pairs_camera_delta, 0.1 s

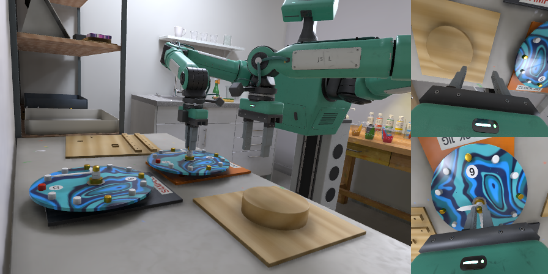R -48 26 912, -8 98 20, 54 20 -81, 14. L 125 29 709, -8 98 20, -50 -21 84, 60. Base. Camera 292, 8 -98 -19

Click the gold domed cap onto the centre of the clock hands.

R: position x=+1 y=-2 z=-1 rotation rx=-0.1 ry=+0.0 rz=+0.1 grip=-13 | L: position x=+0 y=+0 z=+0 rotation rx=-0.1 ry=+0.0 rz=+0.0 | base forward=+0 left=+0 turn_left=+0.0
